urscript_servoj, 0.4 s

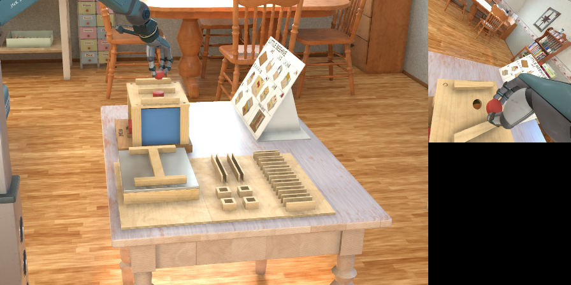R joints 47 56 66 21 0, 570 -528 228, -1 0 -100, 68 -73 -1, 28, tips 15 24 124, 24 67 125, 6 67 125. Torso joints 716. Base. Camera -1505 -318 804, 91 -18 -37, -18 -98 2
servoj([0.8235, 0.9816, 1.1606, 0.3598, -0.0048])
rq_move(180)
set_thumb([0.015, 0.024, 0.124])
set_index([0.024, 0.067, 0.125])
set_middle([0.006, 0.067, 0.125])
set_torso([0.716])
set_base([0.000, 0.000, 0.0000])

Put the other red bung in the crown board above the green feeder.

servoj([0.7886, 1.0582, 1.1121, 0.3237, -0.0004])
rq_move(220)
set_thumb([0.016, 0.038, 0.121])
set_index([0.023, 0.059, 0.123])
set_middle([0.006, 0.060, 0.123])
set_base([0.000, 0.000, -0.0001])
